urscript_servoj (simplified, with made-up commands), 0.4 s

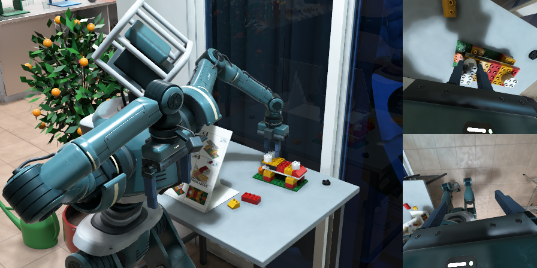R joints 130 54 -84 123 -48 107 -104, 279 -198 436, 0 0 -100, 1 -100 0, 110. L joints 58 119 -102 84 114 -53 44, 92 694 97, -1 0 -100, 100 -2 -1, 30. Torso joints 378. Base. Camera 869 -947 988, -51 76 -41, 84 55 -3
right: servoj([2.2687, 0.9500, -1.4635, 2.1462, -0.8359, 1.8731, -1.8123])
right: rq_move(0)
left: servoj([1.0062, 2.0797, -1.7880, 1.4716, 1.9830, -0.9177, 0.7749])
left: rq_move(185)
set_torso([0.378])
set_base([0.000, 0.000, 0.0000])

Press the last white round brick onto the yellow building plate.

right: servoj([2.2705, 0.9354, -1.4644, 2.1404, -0.8342, 1.8716, -1.8052])
left: servoj([1.0249, 2.0402, -1.8436, 1.4361, 2.0007, -0.8831, 0.7557])
left: rq_move(254)
set_base([0.000, 0.000, 0.0001])
